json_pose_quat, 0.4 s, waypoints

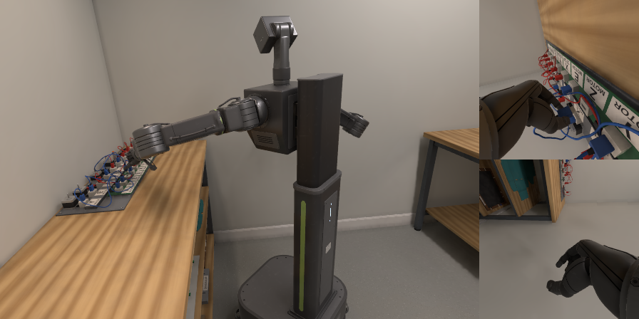R 344 -496 138, 51 -52 -68, 78 61 12, 17, tips 13 19 104, 13 60 105, 5 36 62, -8 34 55, -18 33 50. L 629 382 76, 60 57 -55, -70 72 -2, 6, tips 14 -26 104, 13 -52 106, 5 -38 53, -9 -36 47, -19 -35 43. Base. Camera -546 923 526, 63 -69 -36, -76 -65 -6
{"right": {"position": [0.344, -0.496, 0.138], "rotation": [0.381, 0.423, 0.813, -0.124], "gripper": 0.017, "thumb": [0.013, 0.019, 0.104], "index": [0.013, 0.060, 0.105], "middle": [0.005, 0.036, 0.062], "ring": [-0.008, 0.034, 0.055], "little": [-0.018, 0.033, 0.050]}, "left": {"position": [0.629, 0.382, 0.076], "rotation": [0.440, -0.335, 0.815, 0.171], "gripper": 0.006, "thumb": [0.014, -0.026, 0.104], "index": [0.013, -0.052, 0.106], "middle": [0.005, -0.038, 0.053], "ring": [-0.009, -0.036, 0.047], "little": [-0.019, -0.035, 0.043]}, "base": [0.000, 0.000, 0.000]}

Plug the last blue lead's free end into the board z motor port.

{"right": {"position": [0.345, -0.496, 0.138], "rotation": [0.381, 0.423, 0.812, -0.123], "gripper": 0.016, "little": [-0.017, 0.033, 0.049]}, "left": {"position": [0.631, 0.384, 0.072], "rotation": [0.459, -0.328, 0.806, 0.181], "gripper": 0.000, "thumb": [0.014, -0.038, 0.101], "index": [0.015, -0.040, 0.102], "ring": [-0.009, -0.036, 0.048], "little": [-0.018, -0.035, 0.044]}}
